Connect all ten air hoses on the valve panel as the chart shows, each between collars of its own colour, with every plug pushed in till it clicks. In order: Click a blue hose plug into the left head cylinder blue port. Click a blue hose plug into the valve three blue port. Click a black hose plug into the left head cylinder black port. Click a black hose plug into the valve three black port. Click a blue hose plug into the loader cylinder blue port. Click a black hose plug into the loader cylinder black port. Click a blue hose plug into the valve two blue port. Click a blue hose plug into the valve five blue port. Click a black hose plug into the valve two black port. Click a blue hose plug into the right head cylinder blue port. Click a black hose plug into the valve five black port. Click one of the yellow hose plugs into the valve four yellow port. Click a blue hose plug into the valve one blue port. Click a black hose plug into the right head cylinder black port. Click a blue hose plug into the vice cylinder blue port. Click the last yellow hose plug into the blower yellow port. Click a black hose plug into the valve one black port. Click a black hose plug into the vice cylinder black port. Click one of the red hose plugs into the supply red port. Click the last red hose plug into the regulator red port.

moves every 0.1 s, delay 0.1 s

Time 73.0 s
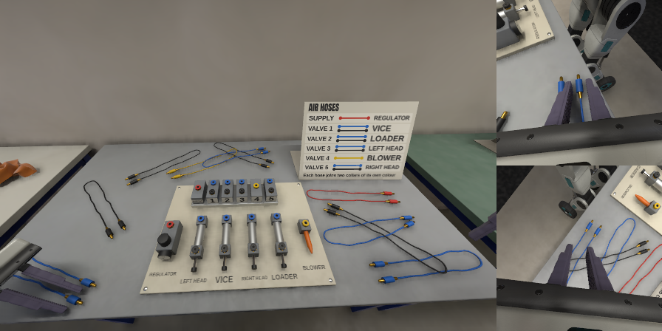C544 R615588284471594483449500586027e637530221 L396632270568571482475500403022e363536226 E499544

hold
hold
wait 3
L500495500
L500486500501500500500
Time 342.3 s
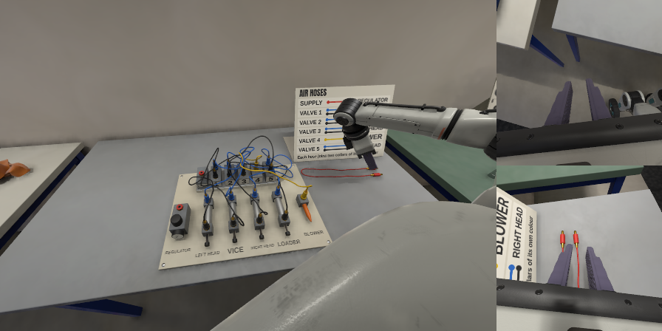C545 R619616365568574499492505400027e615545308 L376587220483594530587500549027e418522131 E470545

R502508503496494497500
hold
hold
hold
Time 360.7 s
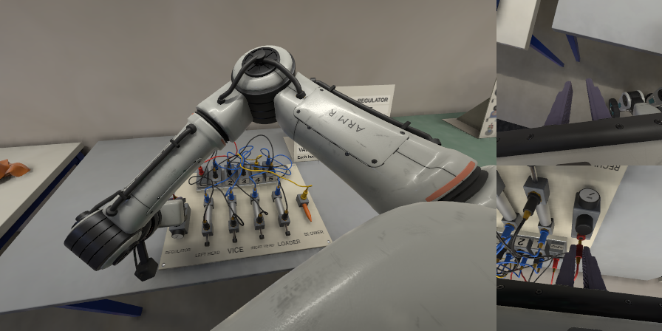C545 R448611321491573568401500487013e507529318 L376587220483594530587500550027e418522131 E470545

R500505500
R500506500
R501506500
R501507500
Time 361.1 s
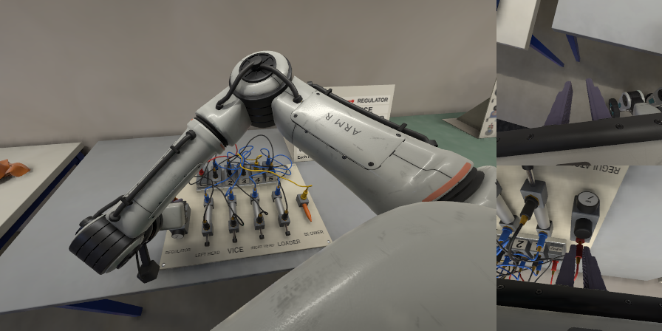C545 R448612322491573568401499487013e506530318 L376587220483594530587500549027e418522131 E470545

R501508500
R501508500
R501510500
R501511500
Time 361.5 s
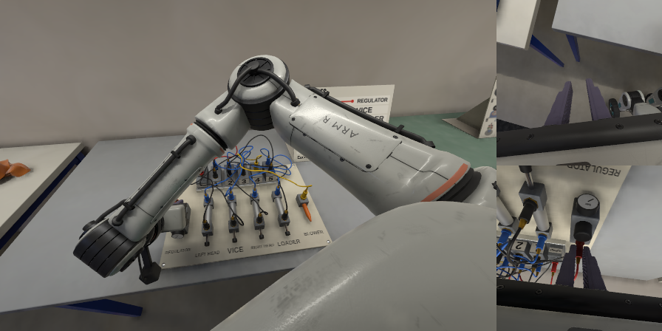C545 R448614322491572569401499487013e505531318 L376587220483594530587500549027e418522132 E470545

R501512500
R501512500
R500501501500500500500
R500501500498500499500
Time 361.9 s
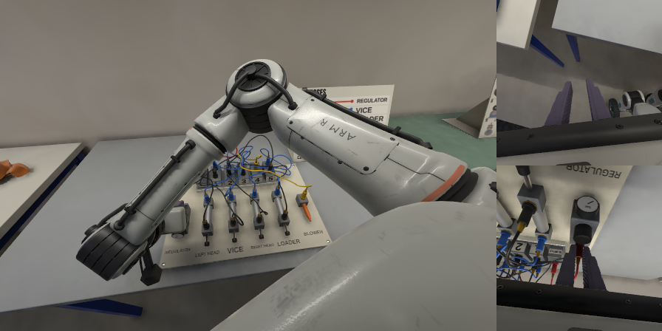C545 R448615321491571570401499487013e505532317 L376587220483594530587500549027e418522131 E470545

hold
hold
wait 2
R501501500499500500514
hold
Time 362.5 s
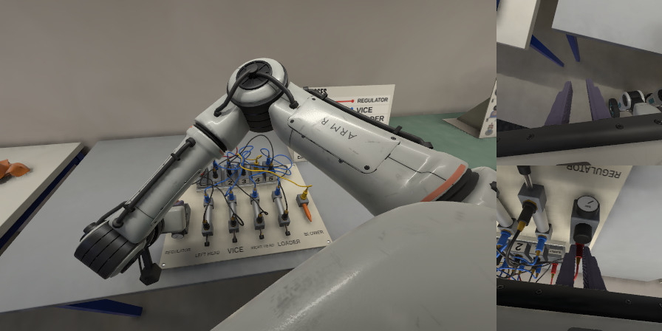C545 R448614321491572569401500487013e506532318 L376586220483594530587500549027e418522131 E470545

hold
hold
hold
hold
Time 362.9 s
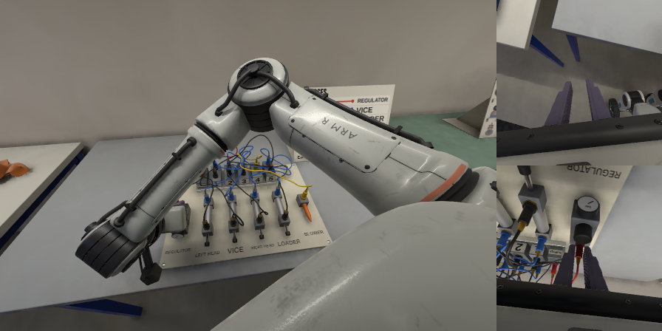C545 R448615321491572568401500487027e506532318 L376587220483594530587500549027e418522131 E470545

hold
R500496498
R501491494
R503483490499500500500
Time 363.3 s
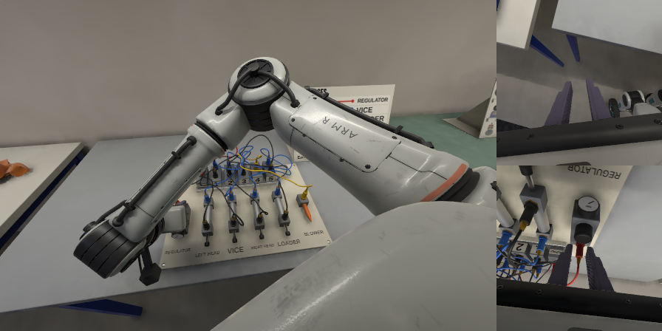C545 R448612319491573568401500487027e506531318 L376587220483594530587500549027e418522131 E470545

R505476486498501501500
R512470488496503504500
R520466493494505506500e525478513
R531466500491507508500
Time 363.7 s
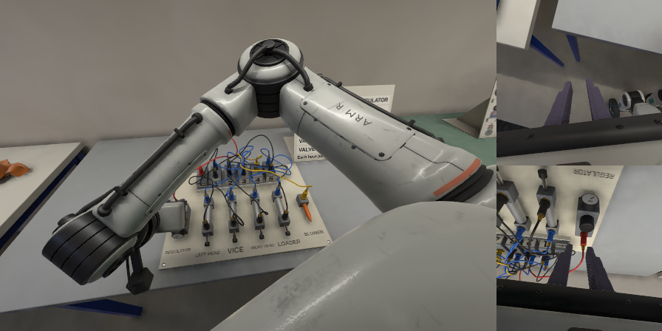C545 R454600315489576564401493491027e512524321 L376587220483594530587500549027e418522131 E470545

R540469505489509509500
R546474508488510510500
R549478509487510510500
R552482509487510509500e576499514
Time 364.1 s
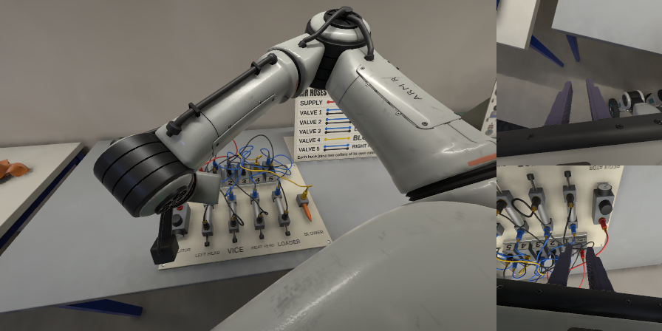C545 R476587318484586549403476510027e540519332 L376587220483594530587500549027e418522131 E470545

R553486509487511508500e579502506
R554488509487511507500
R555490509487511506500
R556493509487511506500
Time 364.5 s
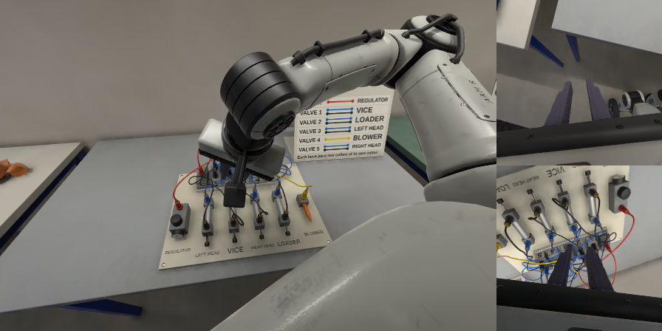C545 R497582322480591536409469528027e577523331 L376586220483594530587500549027e418522131 E470545

R556495509487511506500
R556497509486512505500
R556498509486512504500
R556499509486512504500
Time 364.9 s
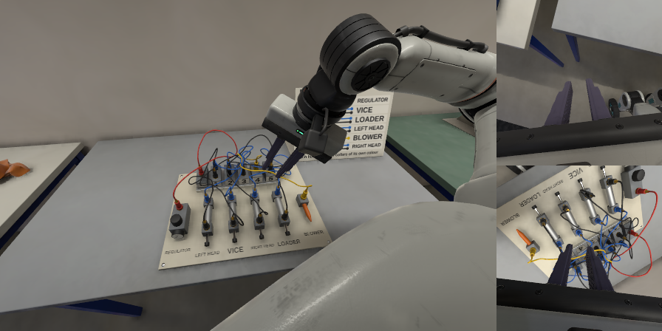C545 R522580326477595521419469549027e610534313 L376586220483594530587500549027e418522131 E470545

R556500509486512503500
R556502510486512502500
R556504509486512502500
R556506509485512502500e515514466
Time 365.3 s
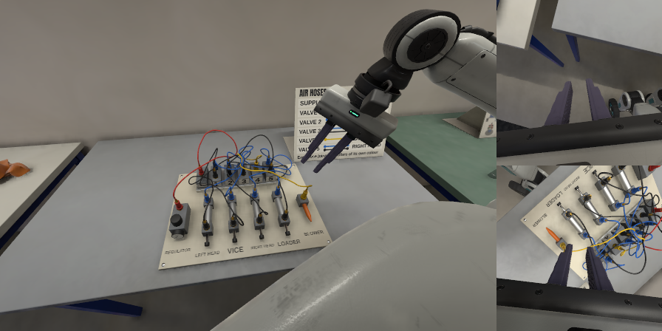C545 R550581330473596503433479571027e626543292 L376587220483594530587500549027e418522131 E470545

R556508509484512501500e509512477
R551510509485512500500
R546512507486512499500
R535511506489509499500
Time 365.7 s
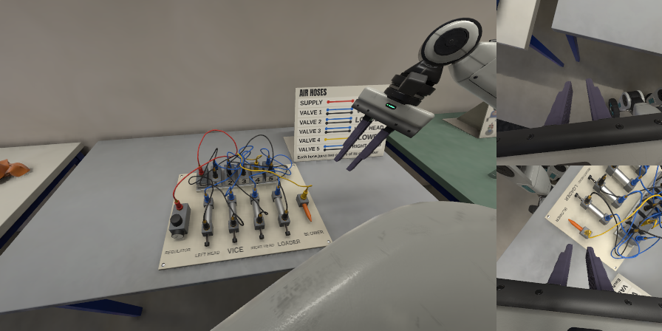C545 R571585333470594486447496585027e629547283 L376586220483594530587500549027e418522131 E470545

R523509504492506499500
R512506502495503498500
hold
hold
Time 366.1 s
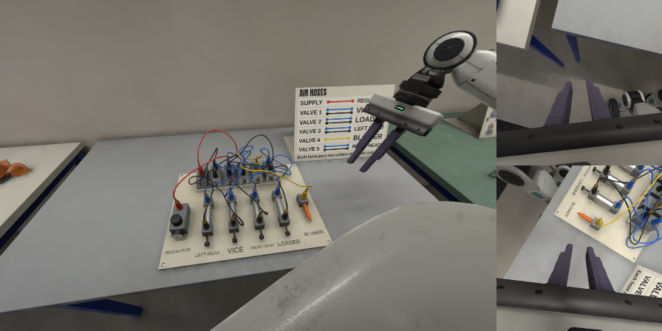C545 R575587334470594481450502587027e629546283 L376586220483594530587500549027e418522131 E470545

hold
hold
hold
hold
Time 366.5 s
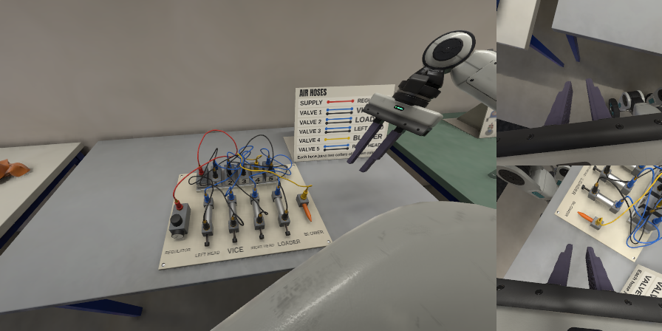C545 R575587334471594481450502587027e629546283 L376586220483594530587500549027e418522131 E470545

hold
hold
hold
hold
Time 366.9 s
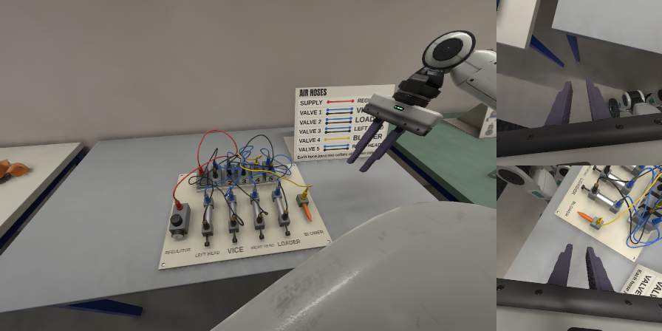C545 R575587334471594481450501587027e629546283 L376586220483594530587500549027e418522131 E470545

done
